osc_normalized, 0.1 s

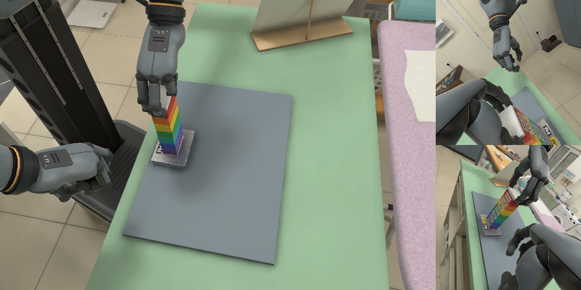R 461 -297 155, 1 0 -100, 41 91 0, 14, tips 18 25 108, 26 68 109, 6 44 75, -13 40 67. L 472 -96 198, 1 -1 -100, -37 93 -1, 51, tips 18 -13 124, 27 -81 125, 6 -81 124, -14 -43 56. Base. Camera 800 -403 674, -30 46 -83, 86 52 -2

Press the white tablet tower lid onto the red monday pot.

[0.000, 0.000, 0.000, 0.000, 0.000, 0.000, 0.69, 0.000, 0.000, 0.000, 0.000, 0.000, 0.000, 0.000, 0.000, 0.000, 0.000, 0.000, 0.000, 0.000, 0.000, -0.025, 0.000, 0.000, 0.000, 0.23, -0.007, -0.005, 0.000, 0.000, 0.000, 0.000, 0.000, 0.000, 0.000, 0.000, 0.000, 0.000, 0.000, 0.000, 0.000]
